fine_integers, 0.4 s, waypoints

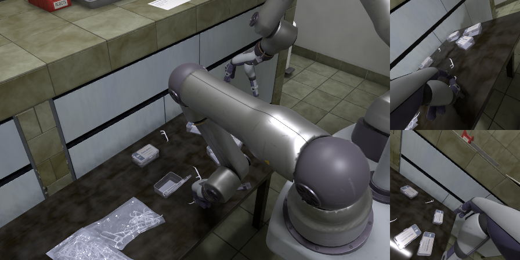R 523 -245 269, 0 0 -100, 100 0 0, 106, tips 16 -12 136, 28 115 137, 5 116 138, -18 116 134. L 388 68 11, -4 2 -100, -92 40 4, 0, tips 36 -85 104, 29 -125 132, 5 -28 84, -11 -25 77. Camera -106 651 941, 54 -57 -62, -73 -68 0
52261,-24523,26901,22215,22213,1,10560,1639,-1214,13572,2838,11469,13733,550,11575,13786,-1762,11577,13388,38827,6817,1113,17126,-26072,-567,0,3638,-8531,10429,2945,-12455,13236,550,-2782,8350,-1060,-2478,7682

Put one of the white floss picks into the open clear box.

52258,-24524,26897,22220,22215,3,10560,1639,-1214,13573,2838,11469,13733,550,11575,13786,-1762,11577,13388,38762,6714,729,17089,-26014,-661,0,3637,-8526,10424,2936,-12386,13309,550,-2761,8365,-1057,-2477,7666
